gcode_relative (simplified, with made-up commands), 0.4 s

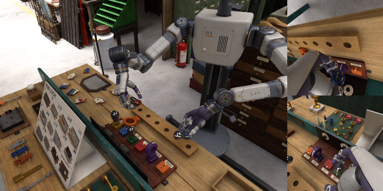R 689 -197 223, -16 55 -82, 98 -3 -21, 49, tips 15 15 125, 24 79 125, 6 79 125, -10 40 66, -21 39 60. L 680 45 117, 96 -21 -21, 29 62 73, 27, tips 15 -24 124, 24 -65 125, 6 -66 125, -10 -43 56, -22 -42 51. Base. Camera 1260 206 794, -67 -42 -61, -49 87 -6

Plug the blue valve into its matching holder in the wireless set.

T1 G91 G1 X36.5 Y40.7 Z-26.2 A15.3 B21.2 C-10.8 S49.0
T2 G91 G1 X24.4 Y-53.6 Z38.4 A19.0 B-18.0 C-12.3 S12.2
